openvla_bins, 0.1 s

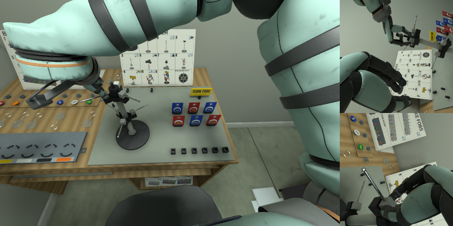R -186 -58 376, 17 49 86, -52 -70 50, 4, tips 15 28 105, 15 51 106, 6 38 52. L -414 22 277, 9 2 100, -79 61 5, 14, tips 12 -26 105, 20 -53 106, 6 -53 105. Base. Head -10 48. Camera 551, 2 -61 -79

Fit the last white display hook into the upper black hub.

128 128 128 128 128 128 0 127 121 130 128 134 131 128 128 128 128 128 128 128 128 128 46 128 128 128 128 128 128 128 128 128 128 128 128 128 128
